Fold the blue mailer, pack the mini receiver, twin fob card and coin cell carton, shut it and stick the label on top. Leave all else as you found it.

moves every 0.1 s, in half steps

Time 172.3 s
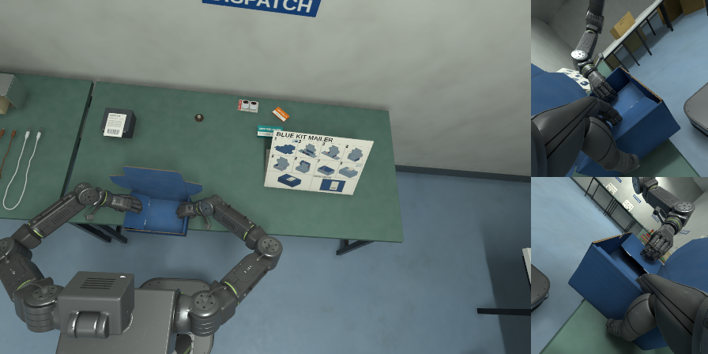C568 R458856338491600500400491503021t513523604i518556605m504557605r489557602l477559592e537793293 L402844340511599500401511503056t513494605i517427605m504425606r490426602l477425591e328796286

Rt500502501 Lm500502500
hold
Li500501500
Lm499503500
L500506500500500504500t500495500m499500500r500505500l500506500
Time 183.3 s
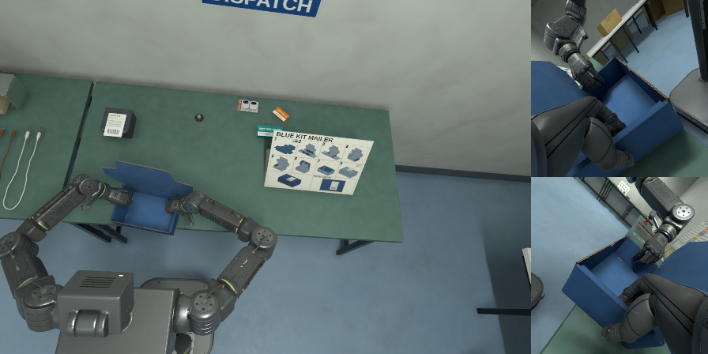C568 R448847341499600500401499513019t513513606i517545605m503545605r489544602l477544592e532789300 L395849347502600499401502511017t507489604i519461604m503459604r489459603l477460592e332796291

R538498557500486500500t500515496i499485495m501488498 L529500529500486500500
R538498555500486500500i499486496 L529500529500486502500i498512494r501503499
R535498551500488500500 L527500525500486502500
R531500541500490500500 L519500521502488502500i499511495
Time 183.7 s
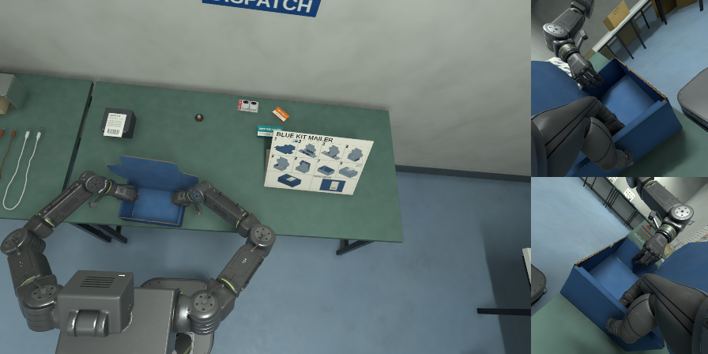C568 R452847349499600500400499507006t513523603i516541605m505541606r489542602l477543592e530789301 L400848351502600499400502505017t507488604i518460605m503458604r489458603l477460592e336798294

Rr500499500 L510500514
R514500514t500503500i500494498m500496498
Rt500501500i500499500m500499500r500501500
Rt500499500i500501500m500501500l500501500
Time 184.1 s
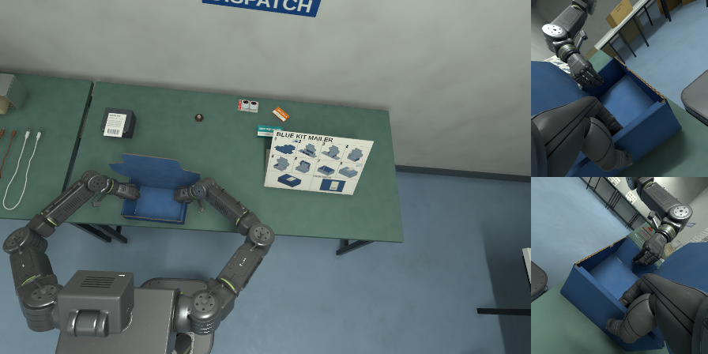C568 R454847352499600500400499504007t514522603i517542605m505541607r489542602l477543592e529789302 L402848353502600499400502502017t506488604i514460605m503458604r489458604l476460592e337798295

R506500500t500498500i500501501m500502500r500502500l500502500
Rt500497500i500502500m500502499r500503500l500503500
Rt500497500i500502500m500502499r500503500l500503500
Rt500493500i500509499m501511500r500513501l499509500 Li502513494m501502499
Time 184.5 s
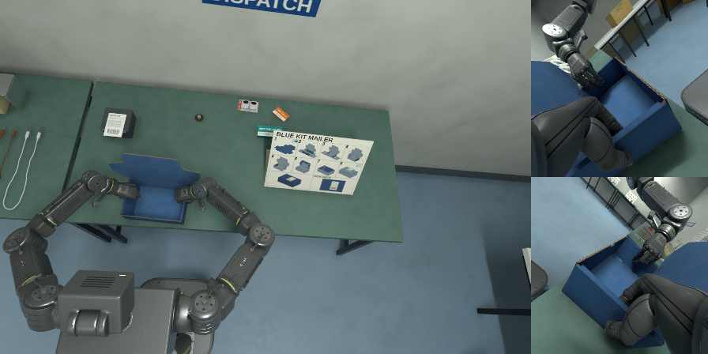C568 R455847352499600500400499504013t513520603i517545606m505545607r489545602l478546592e530789302 L402848353502600499400502501017t506488604i515460604m503458604r489458603l476460592e337798295

Rt499491501i499518499m500521500r500514500l500516500
Rt499494501i499519498m499518498l500514500 L498500498500500500500
Rt499498501i500512499m498508498r500507500l500509500 Lt502487499m500500501
Rt500502500i501502500m499499499 Lt502486499i500512494
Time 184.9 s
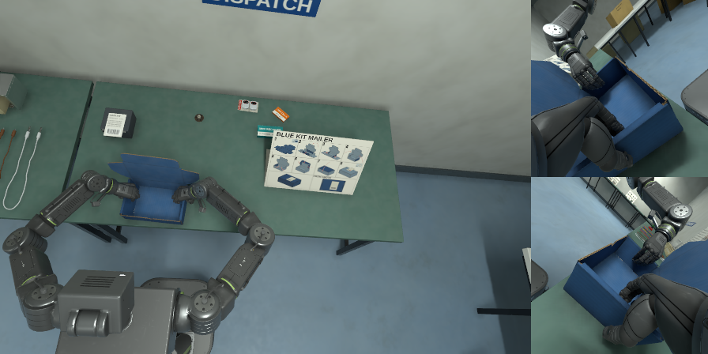C568 R455847352499600500400499504039t512513604i517564604m504563605r489560602l477562592e530789302 L401849353502600499400502501017t506490604i516462604m504459604r490459603l476460592e337798295

Rt500504500i501497501m499497500r500502500 Lt502487499i500511495m500499501r500502499
Rt500504500 Lt503488499i500509496m500501499
Rt500504500 Lt502487499i499510495
Lt502485499i499511495m500502499
Lt502484498i499511494
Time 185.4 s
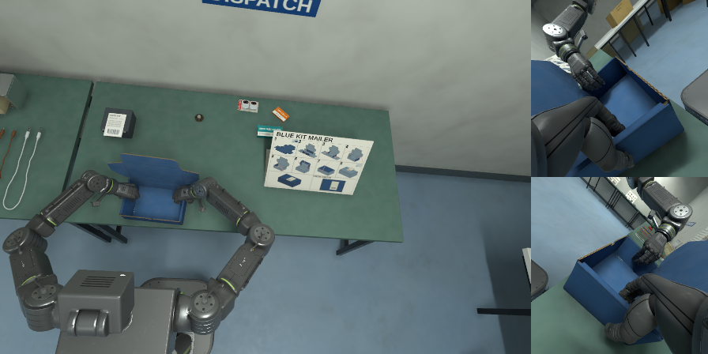C568 R455847352499600500400499504031t513518604i517561605m503561605r489561602l477562592e530789302 L401849353502600499400502501017t507491604i517462604m504459604r489460603l476460592e337798295

Lt501486499i499510495
Lt502487499i500509496
Lt502489499i500508496m500499500
hold
Lt503488499
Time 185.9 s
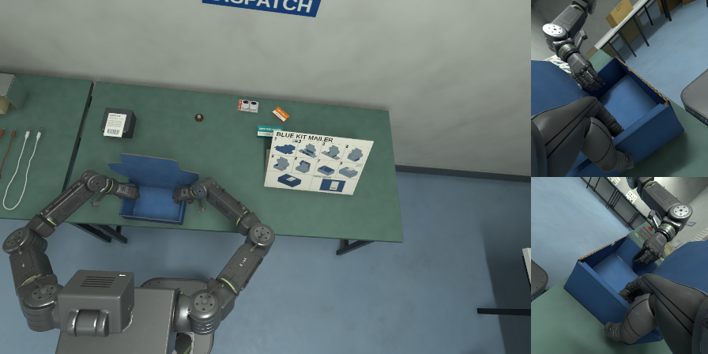C568 R455847352499600500400499504030t513518604i517561605m503561605r489561602l477562592e530789302 L401849353502600499400502501018t506492604i515464603m504459604r489460603l476460592e337798295

Li501506497
R500488498
R500456498
R500426498e512462510 Lt501485499m500501500r500499500
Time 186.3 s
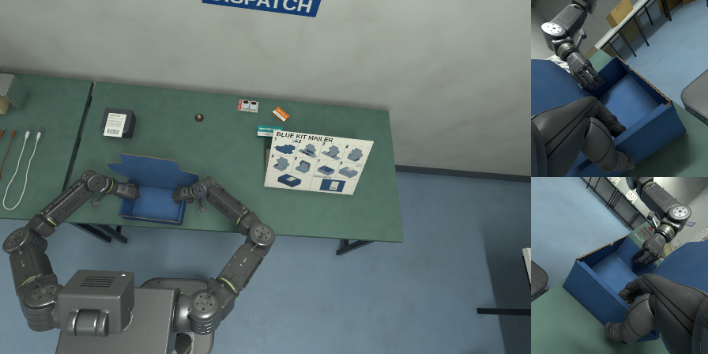C568 R455845352499600500400499504030t513518604i517561605m503561605r489561602l477562592e530788302 L401849353502600499400502501018t507492604i519465603m504459604r490461602l476460592e337798295

R500404498 Lt501483498i497506497m500501499
R500410498 Lt502482498i497505497m500502499r500502499
R500438498
hold
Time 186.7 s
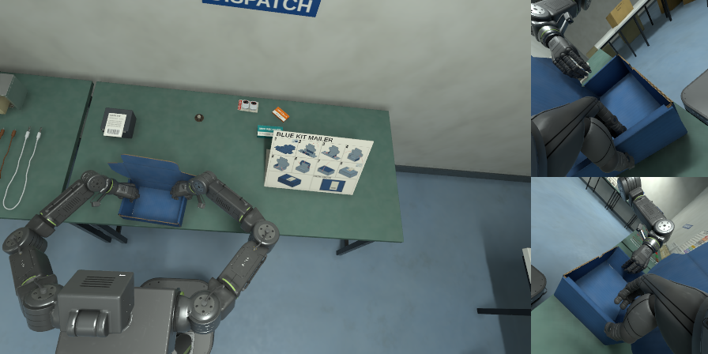C568 R455831352499600500400499504030t513518604i517561605m503561605r489561602l477562592e533781303 L401849353502600499400502501017t507492604i520465603m504460603r489460602l476460592e337798295

R500488496500500500500 Li497506497
hold
Lt502484499m500499501
Lt503487500i500506498
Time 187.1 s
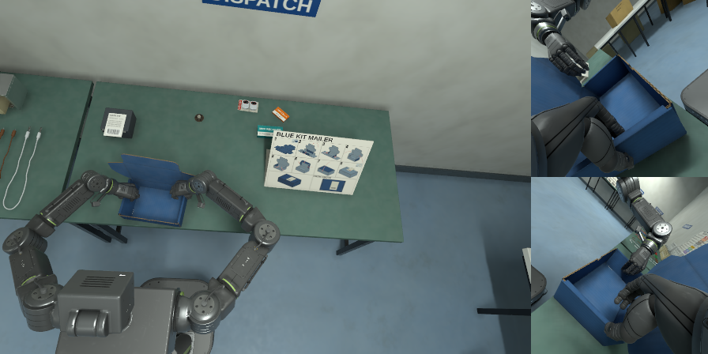C568 R455830352499600500400499504030t513518604i517561605m503561605r489561602l477562592e533781303 L401849353502600499400502501017t506492604i515464603m504460603r489460602l476460592e337798295

Lt504488500
hold
R502498496 Lt503487499
R502496494
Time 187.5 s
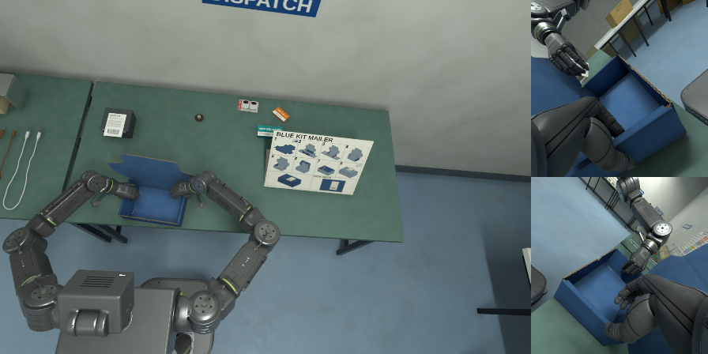C568 R455830352499600500400499504030t513518604i517561605m503561605r489561602l477562592e533781303 L401849353502600499400502501018t506492604i515463603m504459604r489460602l476460592e337798295

hold
Lt503488499
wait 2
R464498493500506500500t500495500i500505500m500505500r500505500l500506500 Lt503485499i501509496
R428498486500512500500t500491500i500509500m500509500r500509500l500510500 Lt503476496i500513492m500503498r501503499l501501499
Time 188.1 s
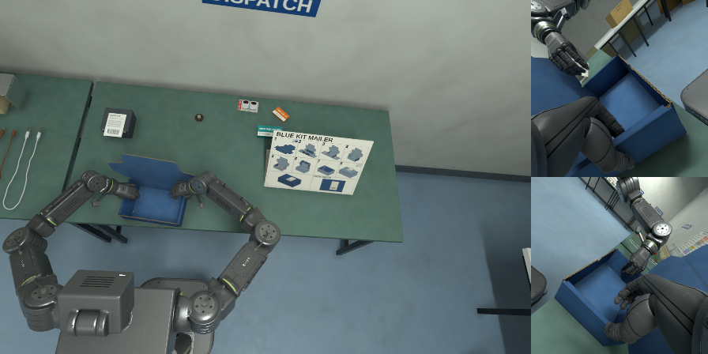C568 R454830351499600500400499505032t513517604i517562605m503562605r489562602l477563592e533781304 L401849353501600499400502501018t506492604i516463603m504459604r489460602l476460592e337798295

R397498483500516500500 Lt504471495i500516491m500504498
R387500481500516498500 Lt504467493i498517490m500505498
R389512481500518500500 L500500496t504466493m501507498r501504498
R397530481502518500500e431516530 L500500498t503475496i498514492m501506498r501503498
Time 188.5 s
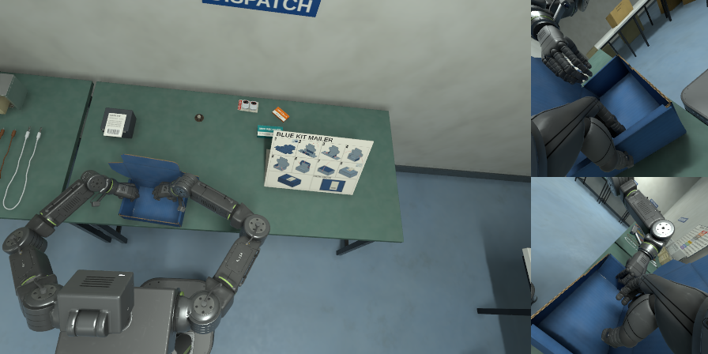C568 R437830349500600499401500514048t513509604i517570605m503570605r489570602l477572592e523782309 L401848353502600499400502501015t506490604i517464603m504461604r489460603l477461591e337798295

R420558484502518500500e440528518 L494500500t501492500i499505498m500502499r500501499
R440582490502518500500e448538507 L486500504t500501500i500499500m498499499r500499500
R458600493500518500500 L478502507t500501499i500499500m499498499r500498500l500498500
R470604495500516502500 L476502509t500501499i500498500m499497499r500498500l500497500
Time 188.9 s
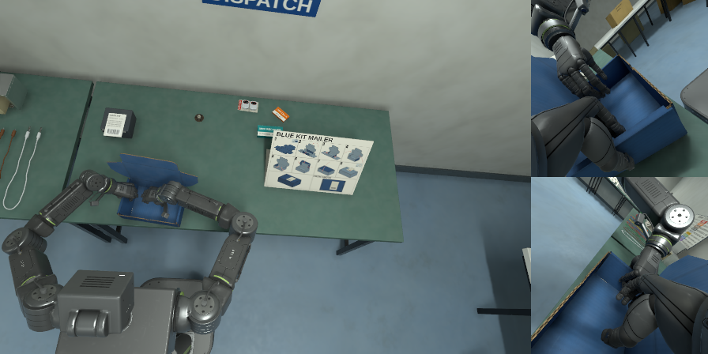C568 R426841347501600500403501524048t513509604i517570605m503570605r489570602l477572592e514787311 L399849354502600499400502501018t506493604i517464603m504460604r489459602l477461591e337798295

R482586495502512500500 L482506506500504500500t501501499i500496500m499496500r500497500l499497500
R492562496 L490510502500510500500t502502500i501489501m499492501r500493500l499494500
R498542496 L498514500500514500500t505503500i501474500m500483501r500483500l499483501
R502532498 L500514498500516500500t507499502i501484502m500498502r500492501l499491501
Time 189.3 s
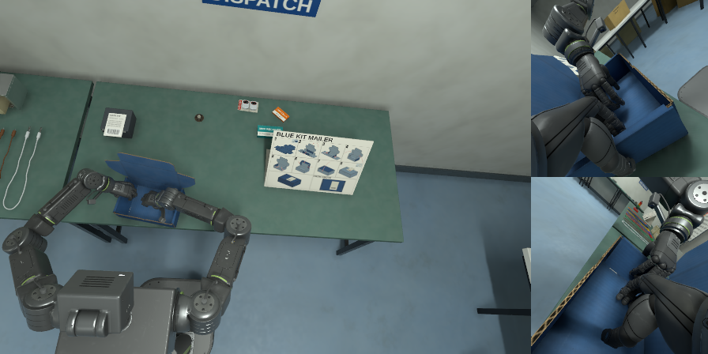C568 R423852347501600500404501529048t513509604i517570605m503570605r489570602l477572592e510793310 L397850355502600499400502504026t507495603i517458605m503454604r489454602l477456591e337798295

R502528498 L500510498t505499501i500497501r500506500l501503500
R502524498 Lt502492501i500504500m500502500r501506499l501503500
R502518498 Lt500477498i499512496m501502497
Lt501464492i499515493m501504496r501499499
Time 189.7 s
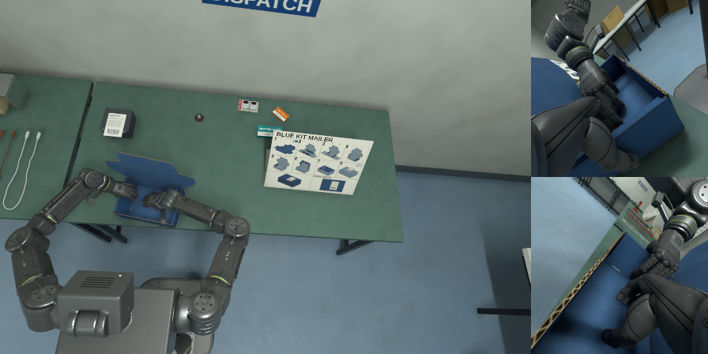C568 R423856347500600501404500529048t513509604i517569605m503569605r489570602l477572592e510795309 L397851355502600499401502510029t512492605i517451604m503450605r489451602l477451592e339798296

Lt504462490i499515493m501506496r501505498
Rm500502501 Lt505460486i500514494m500509497l500501500
Ri501503501 Li500518493m500511497l500507500
Rt500502501i501504501 L508500500t505462486r500503499
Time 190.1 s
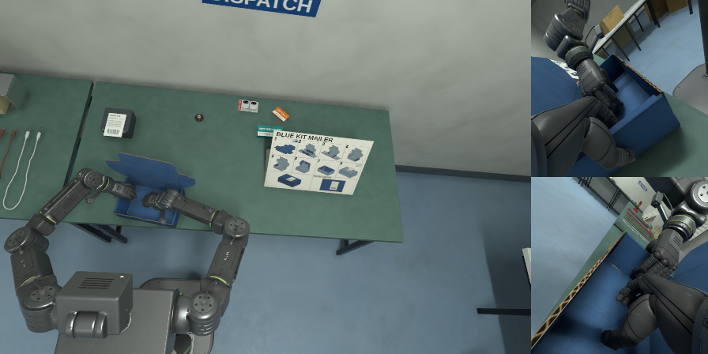C568 R423856347500600501404500529048t512507604i517567605m503568605r489570602l477572592e510795309 L396851355502600499401502510018t511487604i516457603m503455603r490454601l477452592e338798296

Rm500503501 L508500500500500500500i501515494
Rt500502501i501505501
Ri501505500 L506498500500500496500m501507497r500502499
Rt500502500m500503501 L506494500500500492500
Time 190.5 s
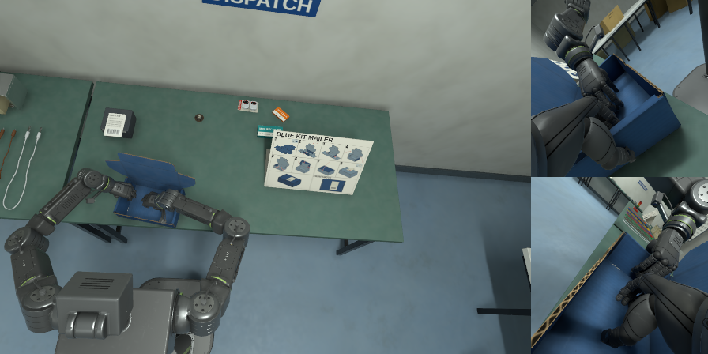C568 R423856347500600501404500529048t513508605i517568606m503569605r489570602l477572592e510795309 L396851355502600499401502510017t511487604i517459603m503457604r490455601l477457592e338798296

Ri501506500 L504490500498500488500
L506488500498500486500
Ri501506500m500503501 L506484500498500484500
Rt500503500i501507500m500504501 L506482500500500486500t505462486r500501500
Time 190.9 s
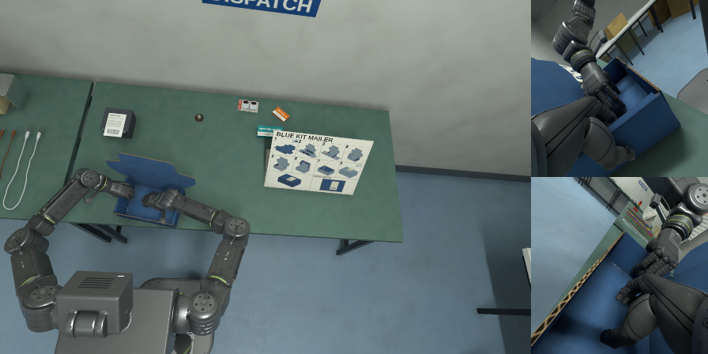C568 R423856347500600501404500529049t513507605i518568605m504568605r489570602l477572592e510795309 L396851355509600498401509510013t511485604i516460603m504458603r490456600l477457592e338799295

L506484500500500490500
Lt505464486i500511494
Rt499505500i500507500 Lr500501500l500501499
Ri500508500m499505501 Lm500505497l501503499
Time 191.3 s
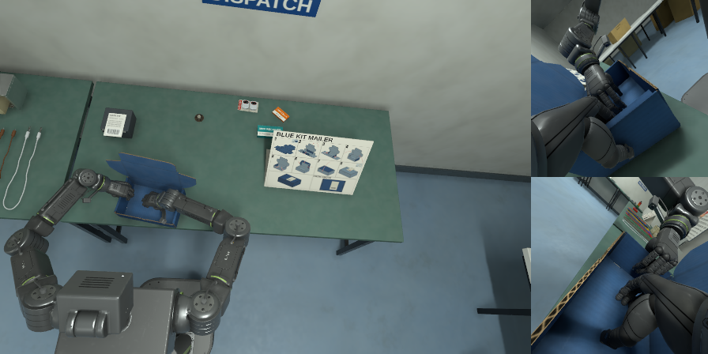C568 R423856348500600501404499529049t513507605i518568605m504569605r489570602l477572592e510795309 L395850355513599497401513510011t511483604i517461603m504459603r490457601l477457592e338799294

Rm499506501
Rt499506500 Lr500501500
R502518496i500508500 Ll500501499
Ri500509500 Lr500501500
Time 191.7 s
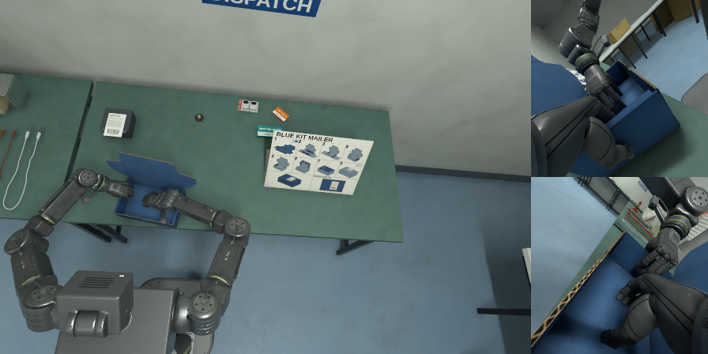C568 R423856347500600501404500529049t513507605i518569605m503569605r489570602l477572592e510795309 L395850355513599497401513510010t511483604i517461603m503460603r490458601l477458592e338799295

Rm500506501 Li500509495r500502499
Rt500506499
L508486500500500494500
Rt500507500m500506502 L506486500500500486500r500501500l501501500
Ri500510500 L504484500497500480500
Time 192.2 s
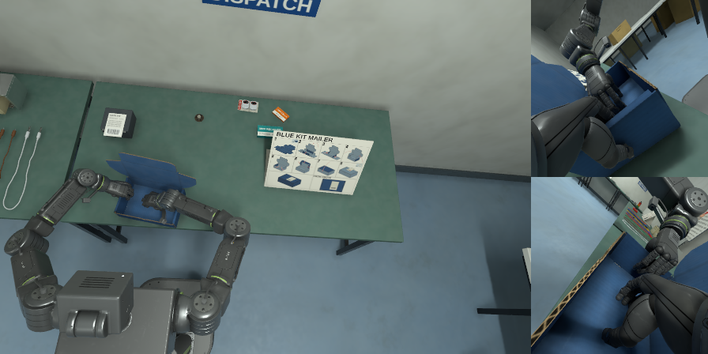C568 R423856347499600501404499529046t513510604i518568605m503569605r489570602l477572592e510795309 L395850355514599497402514510010t511483604i516461602m503460603r490458600l476458591e338799294

R502518496498500498500m500507502 L502484500497500476500
Rt500504500 L502484500497500476500m501504497r501502499l501502499e502502500
L500484500495500476500t506460483i499515494m502511496e500498502
Rt500503500 L502484500495500480500m501511497e500496504
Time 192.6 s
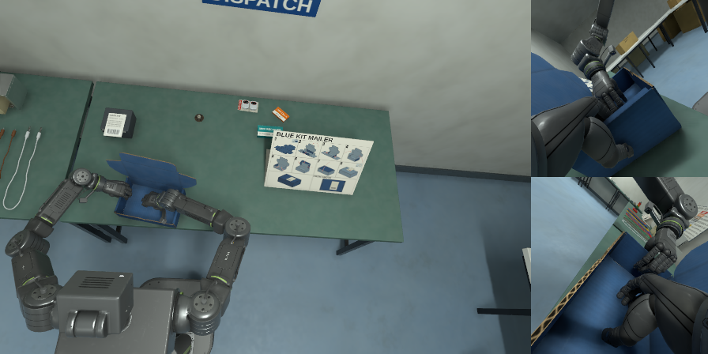C568 R423855347499600500404499529049t513510604i518574605m503569605r489570602l477572592e510795309 L395849355527596495404528510006t511481604i516463602m504462602r490459600l477458592e338800294

Ri500503501m500508502 L504486500498500486500m501509497
Ri500499501
Ri500502500m500506501
Rt500506500i500497500m500501501 Ll500502500
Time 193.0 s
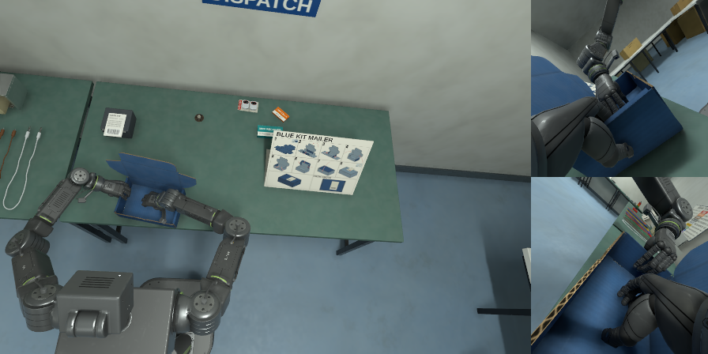C568 R423856347499600500404499529051t513510604i518578606m504568605r489570602l477572592e510795309 L395849355532594494406533510005t511482604i517464603m504464604r491460600l477458591e338800294

Rt501512499i500493500m500498500
Rt501517498i500490500m500497500
Rt501517498
Rt501515498i500491500 Li498511494m501508495l501503499
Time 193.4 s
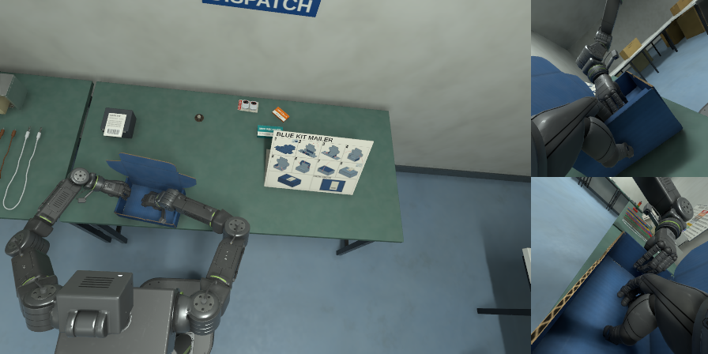C568 R422856348500600500404500529045t513514604i518576605m504567605r489570602l477572592e510795309 L395849355532594494406533510005t511482604i517464603m504464604r491460600l476458592e338800294

Rt501507499m500499500
Rt500498500i500494500m500502500 L504488502t505463485i498510495r499500500
Rt500494501 L504492502502498504500t505467488i499507496m501506496r499499501
Rt500493502i500496501m500503501 L504498502502498508500t504471490i499506497e496488506
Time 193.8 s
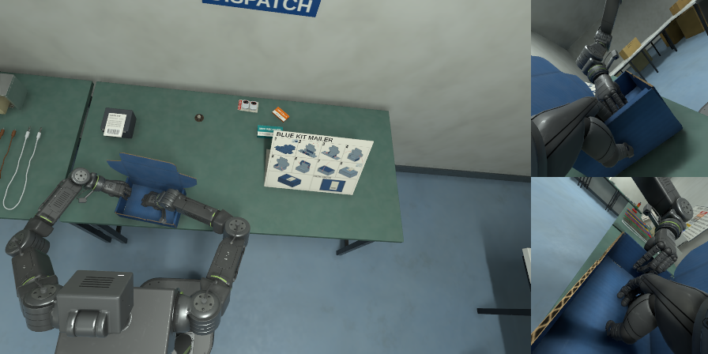C568 R422856348499600500404499529038t513520603i517574605m504567604r489570602l477572592e510795309 L395849355531595494406532510006t512482604i517464603m503464604r490459601l476458592e338800294

Rt500492502 L504504502502498514500t504473492i499505498m501505497
Ri500497501m500502501 L504508504502498516500t503474493m501504498e496482512
Rt500491501i501498500 L504510504504500516500t503476493i501504498e500484514
L504512506502502516500
